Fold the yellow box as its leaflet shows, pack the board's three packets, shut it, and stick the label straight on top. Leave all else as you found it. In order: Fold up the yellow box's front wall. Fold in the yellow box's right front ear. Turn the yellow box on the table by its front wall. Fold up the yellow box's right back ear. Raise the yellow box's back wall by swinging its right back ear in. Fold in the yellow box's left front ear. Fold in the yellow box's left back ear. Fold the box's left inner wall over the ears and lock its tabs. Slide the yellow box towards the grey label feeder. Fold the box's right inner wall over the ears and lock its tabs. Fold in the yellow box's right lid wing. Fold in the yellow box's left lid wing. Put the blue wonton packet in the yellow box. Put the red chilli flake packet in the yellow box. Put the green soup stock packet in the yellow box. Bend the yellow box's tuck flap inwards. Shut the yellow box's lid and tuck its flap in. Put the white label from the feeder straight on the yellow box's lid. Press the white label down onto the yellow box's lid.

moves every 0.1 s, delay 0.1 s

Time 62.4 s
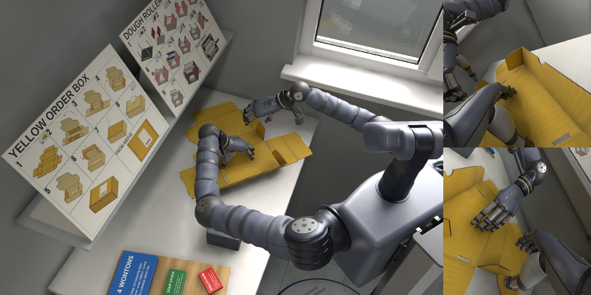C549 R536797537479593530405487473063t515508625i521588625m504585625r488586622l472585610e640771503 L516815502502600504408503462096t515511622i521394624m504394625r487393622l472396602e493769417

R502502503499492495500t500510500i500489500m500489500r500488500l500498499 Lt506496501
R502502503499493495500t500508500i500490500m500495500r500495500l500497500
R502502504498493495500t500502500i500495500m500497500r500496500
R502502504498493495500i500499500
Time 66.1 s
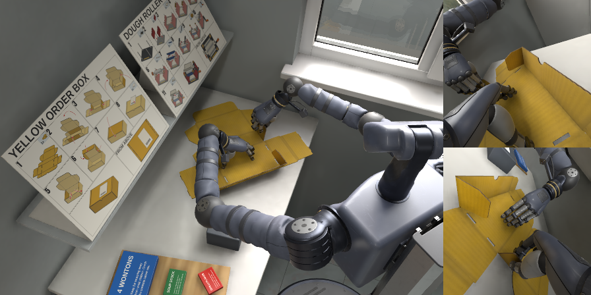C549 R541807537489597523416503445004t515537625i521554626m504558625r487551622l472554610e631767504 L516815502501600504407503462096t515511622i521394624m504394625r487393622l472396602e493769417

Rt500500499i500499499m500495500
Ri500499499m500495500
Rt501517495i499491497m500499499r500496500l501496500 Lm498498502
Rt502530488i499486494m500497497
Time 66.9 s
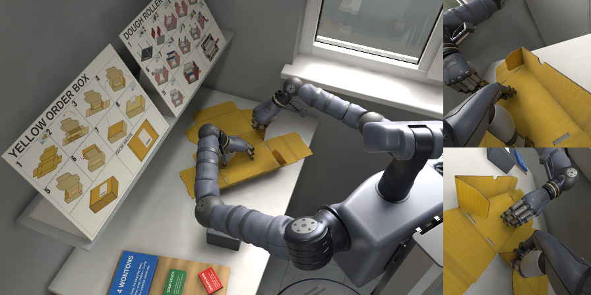C549 R541807537489597523416503445000t516540624i523553627m504551624r487549623l473549610e631767504 L516815502501600504407503462096t515511623i521394624m504394625r487393622l472396602e493769417

hold
hold
R500503501502500500500
R502501496504500501500
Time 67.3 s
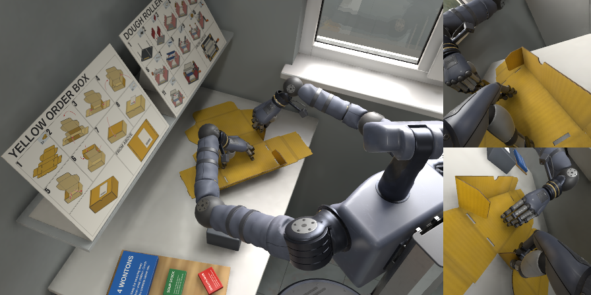C549 R541807537489597523416504445000t516540624i522553626m504551624r487547622l473549609e631767504 L516815502501600504407503462096t515511623i521394624m504394625r487393622l472396602e493769417

R504500490506500502500
R506501487508500503500
R507503484508500504500
R507505483507500503500 Lt506497501
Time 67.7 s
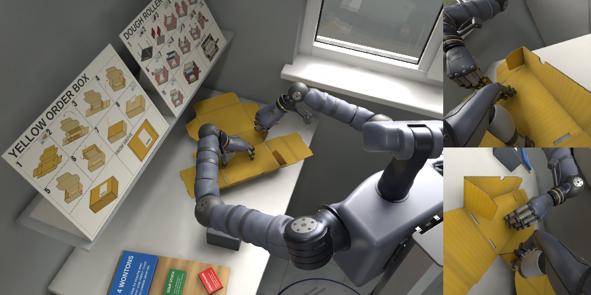C549 R543805534485593533416506446000t515540624i521553626m504551623r487547621l473549609e639770504 L516815502502600503407503463096t516511623i521394624m505393625r487393622l472396602e493768417

R506508482507499503500e522508497 Lm495501502
R505512482506499503500e521508496 Lt505497501
R504514485504500501500 Lm495505502
R502514491t505534483i498478490 Lt504497500
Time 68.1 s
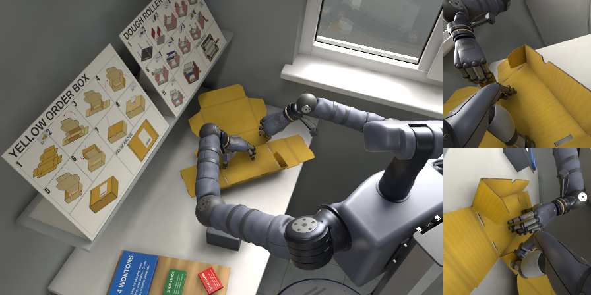C549 R546805527479586546416508447000t514539624i521552626m504550623r487546621l473549609e649773503 L517816502501600503407502463096t517511623i521394624m504388624r487393622l472396602e493768418

Lm497508503
Lm499509503
Lm499511503
Lt506497501i499500500m499513504
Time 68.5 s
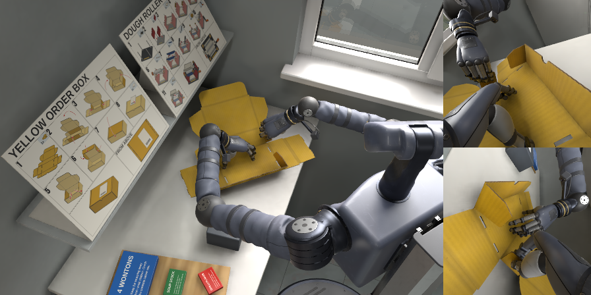C549 R547805526478585548415508447000t513539624i520553626m504550623r487547621l473549609e651774502 L517816502500600503407501462096t516511622i521394624m502387624r487393622l472396602e493768418

Lt503497501m500514504
Lm500515504
Lm500516505
Lm500517505
Lm501518505
Lm501519504
R500511498496500498500 Lm501520504
R501509498493503497500 Lm501521504
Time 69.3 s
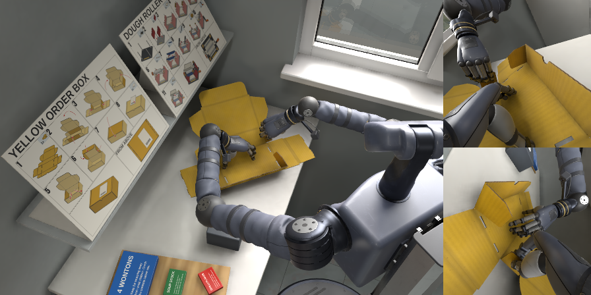C549 R547805526478585548415508447000t513539624i520553626m504550623r487547621l473549609e651774502 L517816502501600503407502462096t517512622i521394624m503388624r487393622l472396602e493768417

R503508496493504497500 Lm501522504
R504511491498503499500 Lm501522504
R504513489501501500500 Lm500523504
R502512492500500499500 Lm500524504
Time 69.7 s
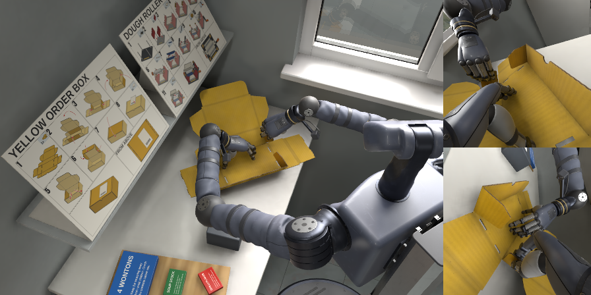C549 R548805526481587545414507450000t512539624i520552626m504550623r487547622l473549609e652774502 L517816502501600503408502462096t517513622i521394624m504389624r487393622l472396602e493768418

Lt501495500i501500500m500525504
Lt502495501m501526504
Lm501527504
Lm501528504
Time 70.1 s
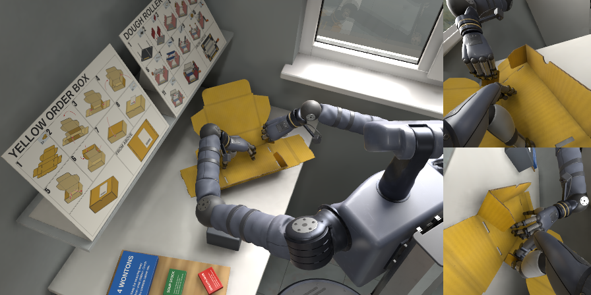C549 R549806524480585549413508451000t512539624i520552626m504550623r487548622l473549609e653775502 L517816502501600503408502462096t517514621i521394624m503389624r487393622l472396602e493769417

Lm501528504
Lm501529503
hold
Lt501494501m501530503
Rt509535482m501496498 Lm501531503
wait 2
Lm501532503
hold
R500513496499500499500
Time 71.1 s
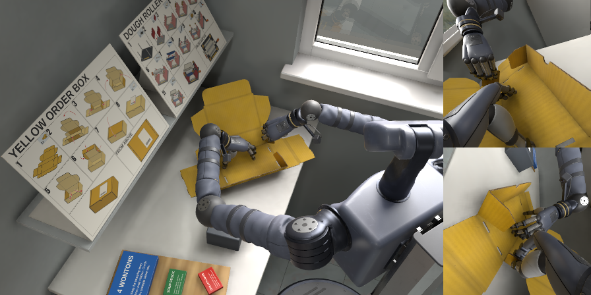C549 R549806524480585548413508451000t512539624i520552626m505551623r487548622l473549609e653775502 L518816502501600503408503462096t517514622i521394624m504390624r487393622l472396602e493769417

R502517492502500500500
R503521490503501500500 Lt500494501
R503524491503501500500
R503526493503500500500t507534482 Lm502532502
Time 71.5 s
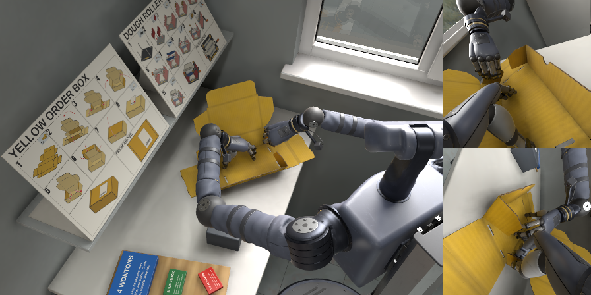C549 R550808520478581554413508452000t512539624i520552626m505550622r487548622l473549609e656777500 L518816502501600504408503462096t516513622i521394624m503390625r487393622l472396602e493769417

R502526495503500500500 Lm503532502
R501521499 Lm503533502
R500516503
hold
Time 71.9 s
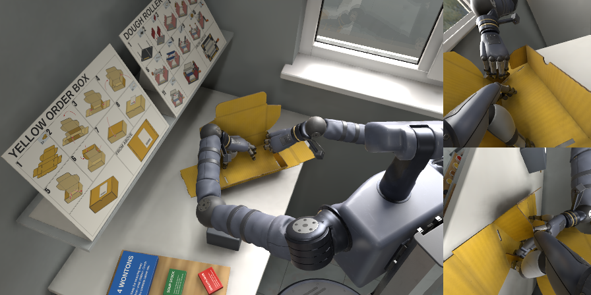C549 R550812518475577559413509452000t512539624i520552626m505551623r487548622l473549609e659781497 L518816502501600504408503462096t516513622i521394624m503390624r487393622l472396602e493769417

hold
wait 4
Lm503534501
Lt500495501
hold
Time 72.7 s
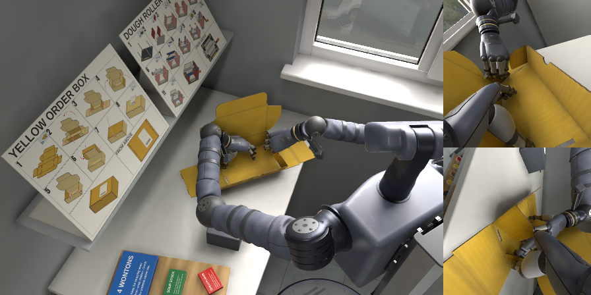C549 R550812517476578558413509452000t512539624i520552626m505551623r487548622l473549609e659781498 L518816502501600504408503461096t516513622i521394624m503390624r487393622l472396602e493769417

hold
Lm502528502
hold
Lt500495501m501524502
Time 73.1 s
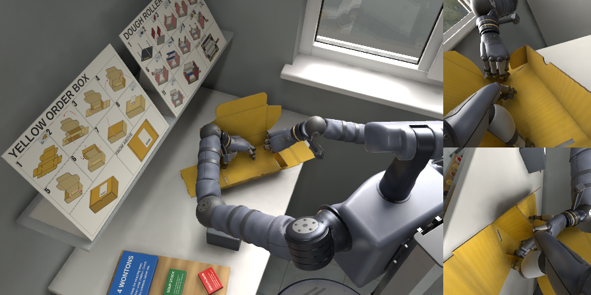C549 R550812517476578558413509452000t512539624i520552626m505551623r487548622l473549609e659781498 L518816502501600504408503461096t516513622i521394624m505400624r487393622l472396602e493769417

Lm500520503
Lt500495501m500517504
Lm500514504
Lm500512504
Lm500511503
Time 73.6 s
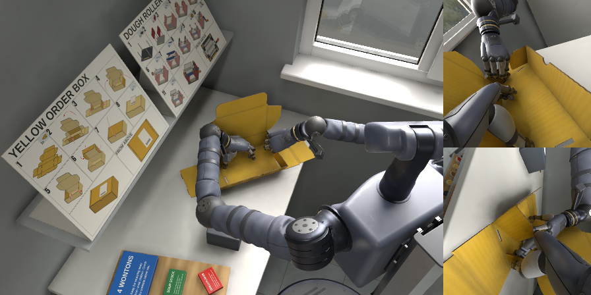C549 R550812517476578558413509452000t512539624i520552626m505551623r487548622l473549609e659781498 L518815502502600504408503461096t516511622i521394624m506404625r487393622l472396602e493769417

Lm499509504
Lm499507504
Lm499505504
Lm499503504
R500515504 Lm499501504
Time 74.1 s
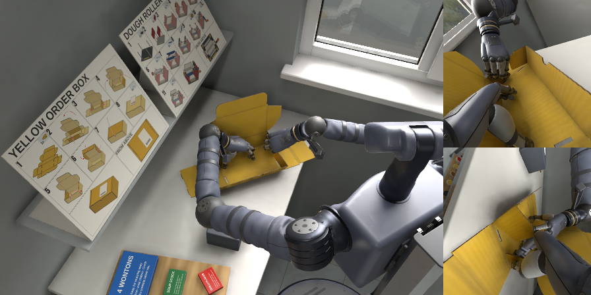C549 R550812517476578558413509452000t512539624i520552626m505551623r487548622l473549609e659781498 L517815502502600504408504462096t515510622i521394624m505403626r487393622l472396602e493769417

L495528498m499499503
Lm499498503
Lm498497503
Lt501499500m498495503
Lm498494502
Lt502500500m498493502
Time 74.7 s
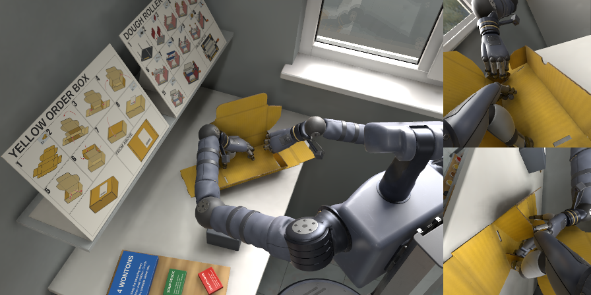C549 R550812517476578558413509452000t512539624i520552626m505551623r487548622l473549609e659781498 L517815502502600504408503462096t515508623i521394624m505401626r487393622l472396602e493769417

Lm498492501
Lm498490501
Lm498489500
Lm497488500
Lt503501500m497487500
Lm497486500
Lm497485499
Lm497485499
Lm496484499
Lm496483499
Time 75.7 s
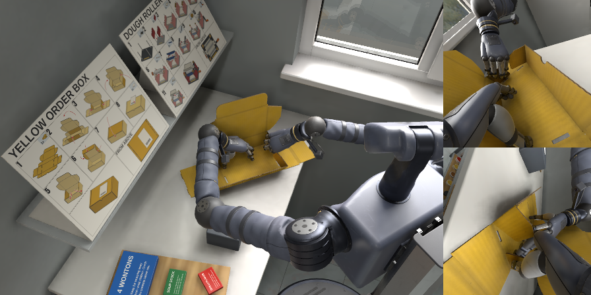C549 R550812517476578558413509452000t512539624i520552626m505551623r487548622l473549609e659781497 L516815501501600504408502462095t515506623i521394624m505398626r487393622l472396602e493768417

Lt504503500m496482498
hold
Lm496484497
Lm498493499
R500515504501500499500 L497520497496500501500m499499500
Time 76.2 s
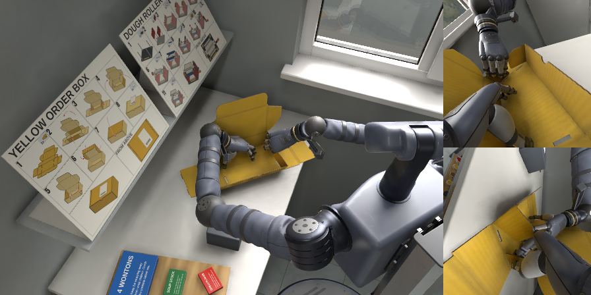C549 R550812517476578558413509452000t512539624i520552626m505551623r487548622l473549609e659781497 L517816502499600502408500462096t515508622i521394624m501382623r487393622l472396602e493768418

R501517504504500500500 L498505495497500498500m501503502
R502518503506500501500 L499489492499501496500i500501500m501507502
L500473492501501495500t503500500m502509502
L500464491502501493500t498487503i500511502m502516502r500507500l500505503
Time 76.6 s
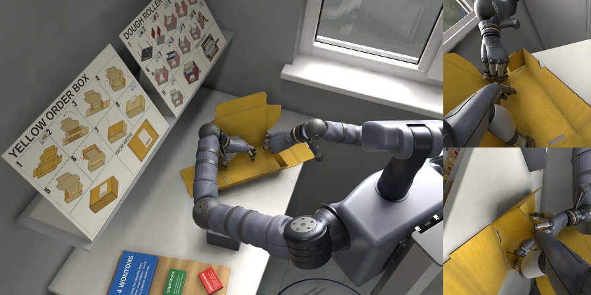C549 R549812517474575561412508453000t513540624i520552626m505551623r487548622l473549609e660782497 L517812499502600501407503463096t519509623i521395624m501385625r487393622l472396602e491768415

L500465484503501491500t497488502i500516502m502519501r500512500l500509505
R504519504 L499469476504501489500t497491501i500514501m502515500r500512500l500509504e483498471
L498471471504500487500i500504500m501510500r500510500l501508504
L498476474503500489500t499498500i500501500m500504500r500505500l500502501
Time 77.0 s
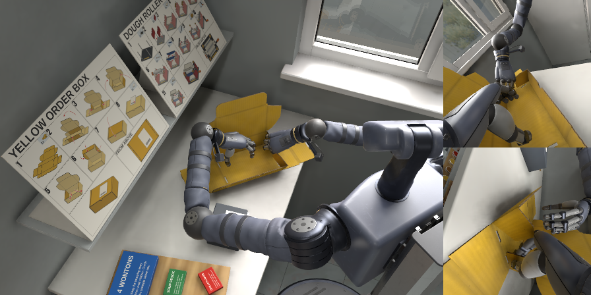C549 R549812517475575561412508453000t513540624i520552626m505551623r487548622l473549609e660782496 L518796489517598507408518464075t516497625i521410626m504405626r488406622l472405607e485766406

L499488488501500494500m500505500r500503500l500503501
Lt500497501m500500499l500502501
Lt500500499i500499500m500501500
Lt500496500i500501500m500501500
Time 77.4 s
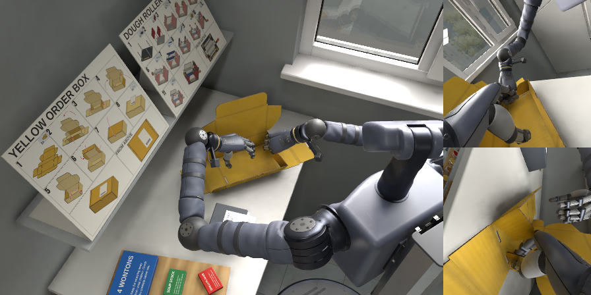C549 R549812517475575561412508453000t513540624i520552626m505551623r487548622l473549609e660782496 L518791484524597510410526465071t515495625i521410626m504409625r488410622l472408608e482767398

Lt500489500i500505500m500504500
Lt500501500i500501500m500502500
L499503504
L499504505
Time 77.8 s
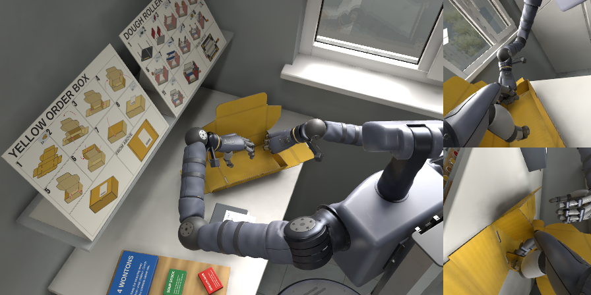C549 R549812517475575561412508453000t513540624i520552626m505551623r487548622l473549609e660782496 L518791484524597509410526465064t515491625i521412626m504411625r488410622l472409609e482767398

hold
hold
Lt500501500
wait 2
Lt500502500i499497500m500505499r500502500
Lt500507500i497492500m500522491r500516497l501507502
Lt500512500i496487499m501537473r501537482l504533498
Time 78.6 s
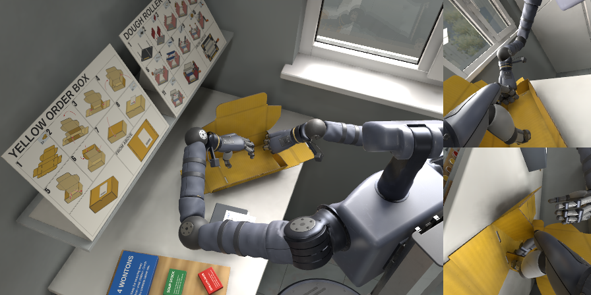C549 R549812517475575561412508453000t513540624i520552626m505551623r487548622l473549609e660782496 L517791484524597509410526465070t515496624i521410626m504412625r488410622l472409609e483767399

Lt500514499i495488498m502537459r502545458l507552477
Lt500510498i497492498m502522461r502530453l505541456
Lr501511467l502518457
Lr501502485l500500474
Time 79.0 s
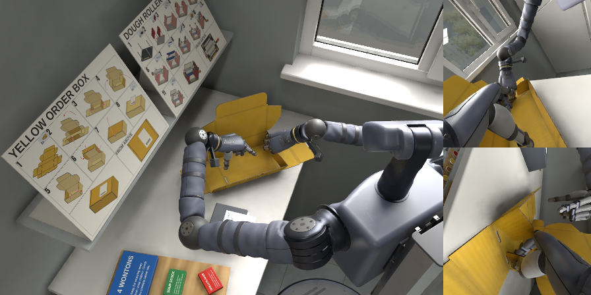C549 R549812517475575561412508453000t513540624i520552626m505551623r487548622l473549609e660782496 L518791484524597509410526465071t515511624i516395624m506455585r489458582l479461587e483767399

Lm500500497l500499493
Lm500500498r500501497l501500498
Ll500500498
hold
hold
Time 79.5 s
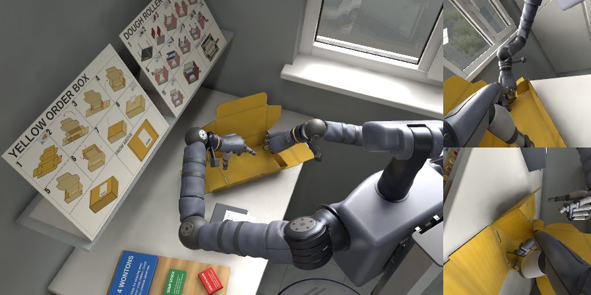C549 R549812517475575561412508453000t513540624i520552626m505551623r487548622l473549609e660782496 L517791484524597509410526465072t515512623i515395624m506456574r490460567l479461561e483767399

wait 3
L500503499500499499500t500492502i499503501
L501504496501499498500t500484501i499511501
L501504494501499497500t500484498i500512501
L502504494501499497500t500488495i500512497
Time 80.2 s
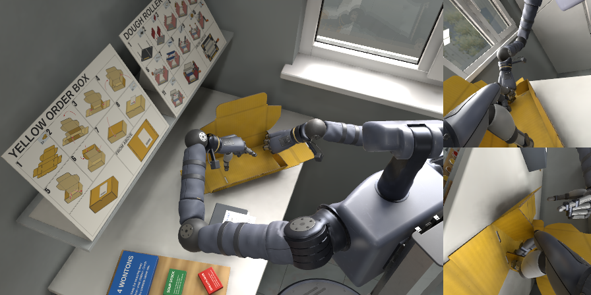C549 R549812517475575561412508453000t513540624i520552626m505551623r487548622l473549609e660782496 L518792483525596511411527464062t515505624i515400625m506456574r490460566l478461560e482768397

L502504494501499497500t500490489i500511489
L501504494500499497500t501490486i501513484
L501504494500498497500t501490497i501508498m500500499r500500499l501500499
L502504494501498498500t500501499i500500497m500501500
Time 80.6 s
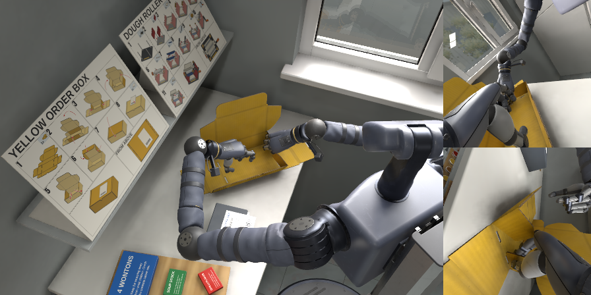C549 R549812517475575561412508453000t513540624i520552626m505551623r487548622l473549609e660782496 L519793480529595513412532463039t515490617i515416618m506456574r490460566l478461560e482770391

L502504494501499498500t500499498i500501499m500501500
L502503494501499497500t500491493i501510493m500500498r500499498l500500498
L501504494500499497500t500501497i500500496m500499500r500500501l500500501
L501504494500499497500t500500501i500501499r500500501l500500501
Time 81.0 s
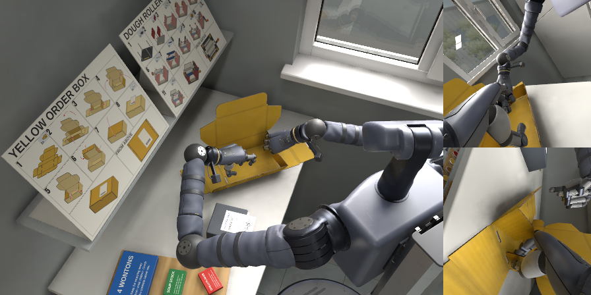C549 R549812517475575561412508453000t513540624i520552626m505551623r487548622l473549609e660782496 L520794476532594515415535462031t516485612i516421613m506457574r490460565l479461559e481772386

L501505494501498497500t501493496i502507494m500500498r500500498l500499499
L501505495501498498500t500498500i500502499m500501500r500500499l500500499
L501505496501499498500t500493496i501506496m500500497r500500497l500500498
L501507497501500497500t500507499i499492501m500500502r500500502l500500501
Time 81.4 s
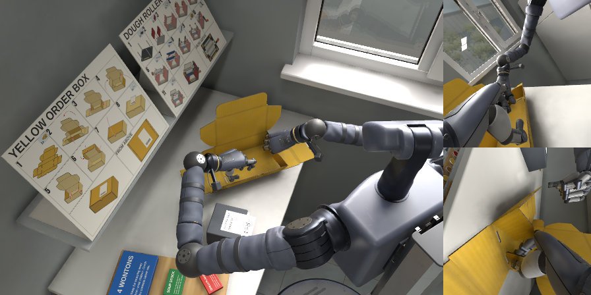C549 R549812517475575561412508453000t513540624i520552626m505551623r487548622l473549609e660782496 L521795472535592517417539460021t516478608i517429607m506456572r490460564l478461559e481773380

L501516498502503495500t500506499
L499525500502506493500
L497522506502506494500l501500501
L495515514501504496500
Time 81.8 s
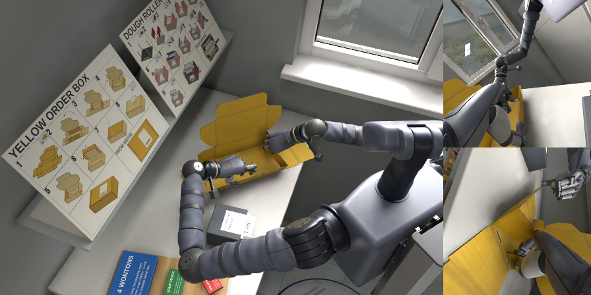C549 R549812517475575561412508453000t513540624i520552626m505551623r487548622l473549609e660782496 L521801470543588519419547465029t516484607i516422608m506457574r490460566l478461559e484777379

R504519503505500499500 L494509518e503501518
R503519503508501499500 L494505519
R502517502512502500500 L494501517t498501500
R501519501515504500500 L495501514
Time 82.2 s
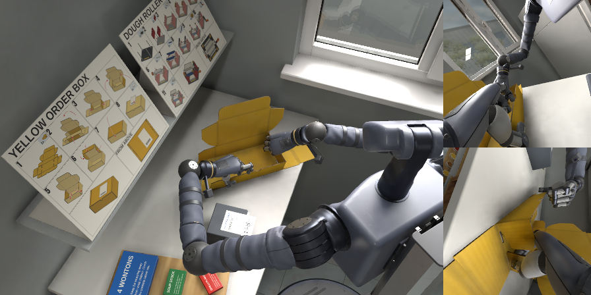C549 R550813517475573564412510454000t513540624i520553626m505551623r487547622l473549609e660784495 L520805475547586518419550468030t517484607i516422608m506456574r490460566l479461560e485778386

R501520501516505500500 L497502509
R501520502515505499500 L498502505
R501520502509504499500
R502520503505501499500 Lt499499499
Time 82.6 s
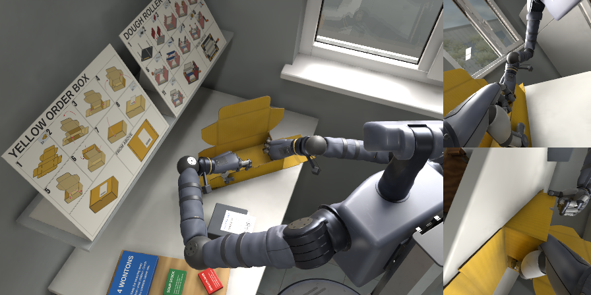C549 R550813517479555581408517464000t513540624i520553626m505551623r487547622l473549609e659790489 L518805478547587518419550468031t516485607i516422608m506456574r490460566l479461560e486778389

Lt498499499
hold
L497502503
L488502500500502500500
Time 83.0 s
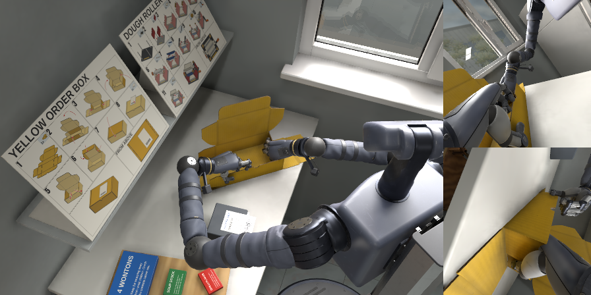C549 R550813517480555581408518465000t513539624i520552626m505551623r487547622l473549609e658791489 L518805478546587518419550468030t515484607i516422608m506456574r490460566l479461560e486778389

L478502497500504500500
L472502495
L471502498t500501500
L477501510
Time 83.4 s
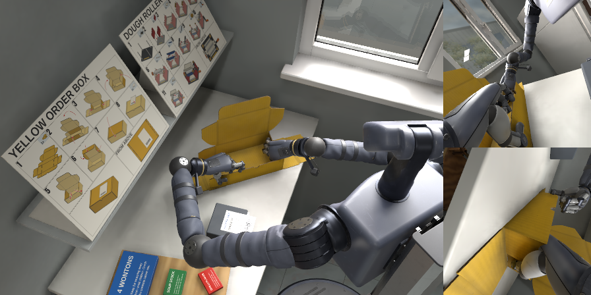C549 R550813517480555581408518465000t513539624i520552626m505551623r487547622l473549609e658791489 L511805476547587517418550471030t515484607i516422608m506456574r490460566l479461560e485777389

L487501523
L499502531t500501500
L508502532
L517502526e507497520
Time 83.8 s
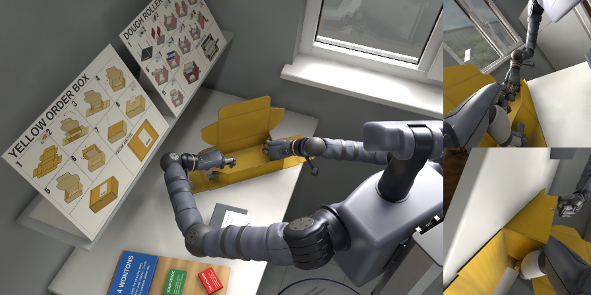C549 R550813517480555581408518465000t513539624i520552626m505551623r487547622l473549609e658791489 L505805483547586517419550471031t516485607i516422608m506456574r490460566l479461560e487775399

L523502520
L527502511
L529502503
L526502495t500499500
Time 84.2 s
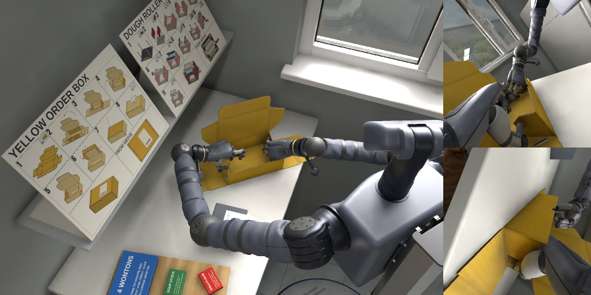C549 R550813517480555581408518465000t513539624i520552626m505551623r487547622l473549609e659791489 L515805491547587517418550471031t516485607i516422608m506456574r490460566l479461560e490775405

L520502490
L511501493
L504501498
hold
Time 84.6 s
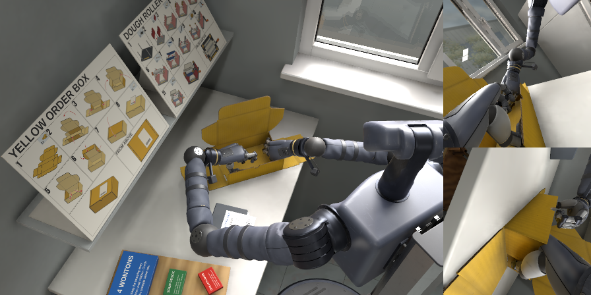C549 R550813517480555581408518465000t513539624i520552626m505551623r487547622l473549609e659791489 L524805487547587517418550471031t515484607i516422608m506456574r490460566l479461560e490779399

hold
Lt501500499
L498502503
L492499509
L486494515
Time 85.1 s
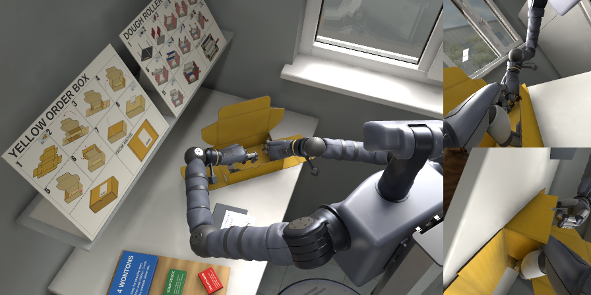C549 R550813517480555581408518465000t513539624i520552626m505551623r487547622l473549609e659791489 L524805487547587517418550471030t516484607i516422608m506456574r490460566l479461560e490779399

L479485517t501501500
L476479515
L484486509t500501500
L494497505
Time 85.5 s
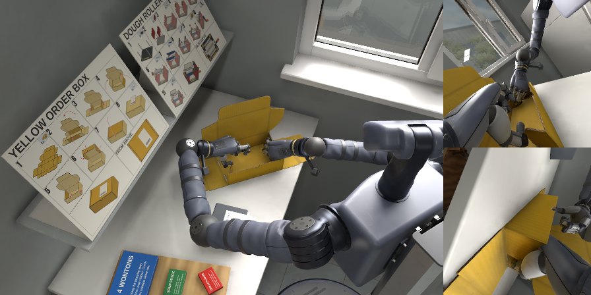C549 R550813517480555581408518465000t513539624i520552626m505551623r487547622l473549609e658791489 L517800492547587517418550471030t516484607i516422608m506456574r490460566l479461560e489774406

hold
hold
L499502502
hold
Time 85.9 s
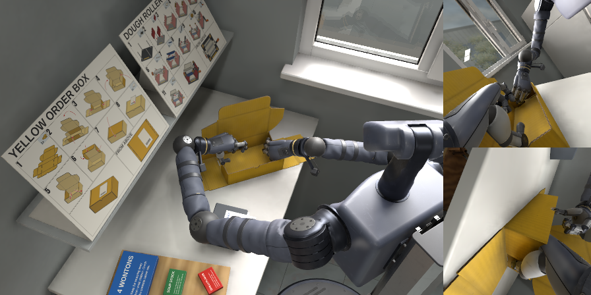C549 R550813517480555581408518465000t513539624i520552626m505551623r487547622l473549609e658791489 L515797493547587517418550471031t516485607i516422608m506456574r490460566l479461560e489773407

hold
hold
L480506500501492501500e492499487
L460509497502485502500e487499474
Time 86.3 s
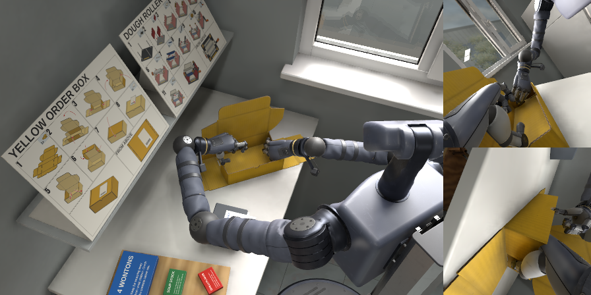C549 R550813517480555581408518465000t513539624i520552626m505551623r487547622l473549609e658791489 L515797493547587517418550471031t516485607i516422608m506456574r490460566l479461560e489773406

L453510495503483502500
L454511496503482502500
L455511497502482503500
L456511497502483503500
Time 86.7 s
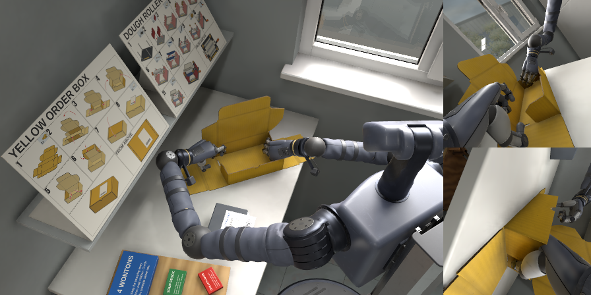C549 R550813517480555581408518465000t513539624i520552626m505551623r487547622l473549609e659791489 L494801490536587533428549451031t516485607i516422608m506456574r490460566l479461560e485773395

L459512501503483503500
L463514508503485503500
L469519521501491501500
L477522532
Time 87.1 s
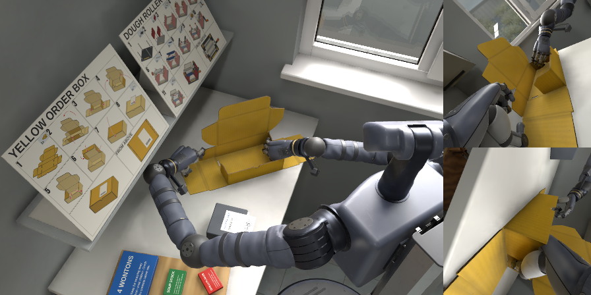C549 R550813517480555581408518465000t513539624i520552626m505551623r487547622l473549609e659791489 L476806491524587544439548438031t516485607i516422608m506456574r490460566l479461560e483775389

L493520533
L508515527500500501500
L517509515501501503500e503504502
L520505504502502505500
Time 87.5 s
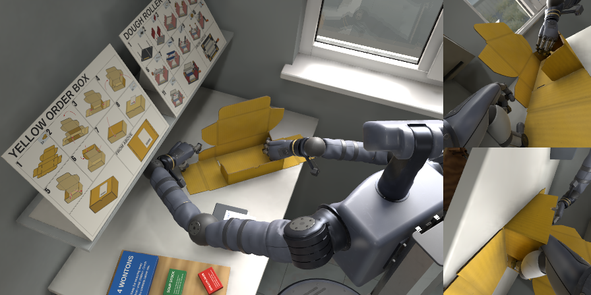C549 R550813517480555581408518465000t513539624i520552626m505551623r487547622l473549609e658791489 L475813503523587544439549437031t516485607i516422608m506456574r490460566l479461560e488773405

L519503492504504508500
L518501485505506511500
L520501486506507513500
L522501491506507513500
